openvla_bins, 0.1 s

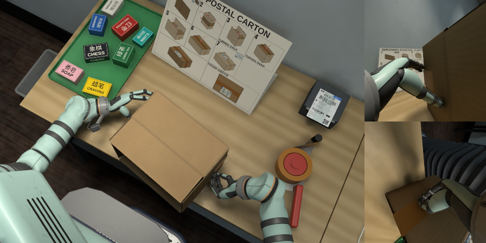R 104 163 1167, -39 -53 75, -60 77 23, 0, tips 13 37 102, 19 43 106, 4 37 102. L -116 -33 1232, 83 42 38, -54 79 31, 81, tips 13 10 103, 17 -90 104, 3 -90 105. Base. Camera 1245, 1 -35 -94

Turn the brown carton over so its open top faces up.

127 128 128 128 128 128 0 128 128 128 128 128 128 128 128 128 129 128 128 128 128 128 255 128 128 128 128 128 128 128 128 128 128 128 128
